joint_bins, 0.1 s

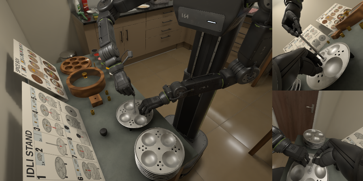R joints 58 50 -89 103 93 -37 -4, 419 -84 168, -36 25 -90, 62 79 -3, 0, tips 13 31 105, 14 46 106, 5 38 55, -8 36 49, -18 34 44. L joints -13 3 -34 94 -21 -19 18, 390 -46 44, 38 -21 -90, -79 44 -43, 0, tips 13 -34 104, 20 -46 105, 5 -47 106, -8 -34 56, -18 -33 50. Torso joints 921. Base. Camera 746 297 632, -50 -55 -67, -72 69 -2

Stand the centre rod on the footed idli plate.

120 132 133 138 87 129 177 0 128 128 128 128 128 128 128 128 128 128 128 128 128 128 128 128 128 128 128 128 128 128 63 128 128 128 128 128 128 128 128 128 128 128 128 128 128 128 128 128 128 128
